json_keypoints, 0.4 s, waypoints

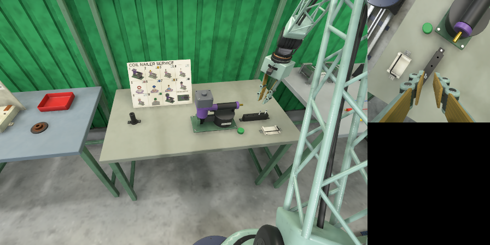R 775 -365 178, -1 2 -100, 90 44 0, 25. Camera 58 199 815, 67 -9 -73, -13 -99 0
{"arm": {"points": [775.8, -366.5, 298.0, 754.5, -374.5, 178.1, 794.5, -354.9, 178.0]}}

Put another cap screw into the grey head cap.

{"arm": {"points": [777.3, -387.5, 260.8, 756.9, -398.9, 141.0, 795.7, -376.9, 140.6]}}
